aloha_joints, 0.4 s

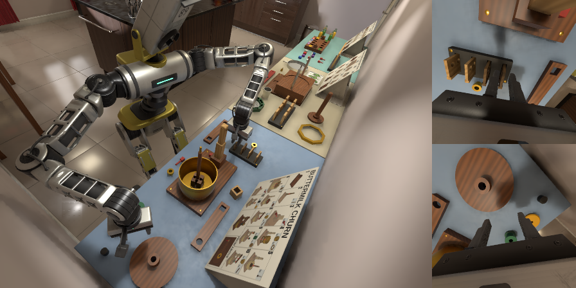R joints 69 60 -64 89 -101 97 51, 473 -365 882, 0 0 -100, -43 -90 0, 58. L joints 111 43 -125 115 -85 70 -10, 387 197 855, -2 8 -100, -98 -22 0, 21. Torso joints 357. Base. Camera 749 -394 1581, -42 52 -74, 68 72 12
[1.936, 0.748, -2.184, 2.014, -1.487, 1.221, -0.183, 0.19, 1.201, 1.050, -1.118, 1.548, -1.754, 1.692, 0.888, 0.53, 0.357, 0.000, 0.000, 0.000]

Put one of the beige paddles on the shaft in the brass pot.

[1.891, 0.740, -2.204, 2.006, -1.540, 1.186, -0.164, 0.19, 1.200, 1.050, -1.118, 1.548, -1.754, 1.691, 0.888, 0.53, 0.357, 0.000, 0.000, 0.000]
